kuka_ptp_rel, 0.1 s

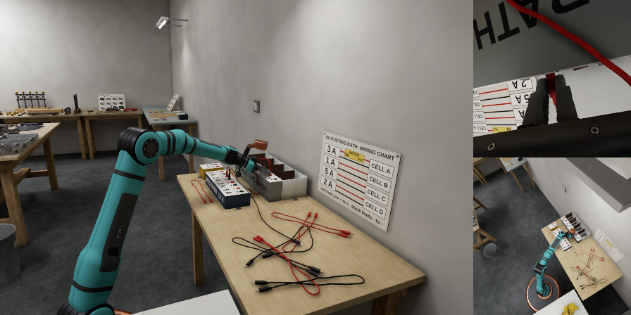R joints -23 22 89 -77 50 99, 965 209 128, 78 -48 -40, 52 85 0, 10. Camera 77 -890 619, 51 81 -28, 85 -53 1

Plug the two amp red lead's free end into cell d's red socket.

PTP_REL {A1 0.01, A2 0.03, A3 -0.09, A4 0.18, A5 0.08, A6 -0.30}
GRIP(24.3)
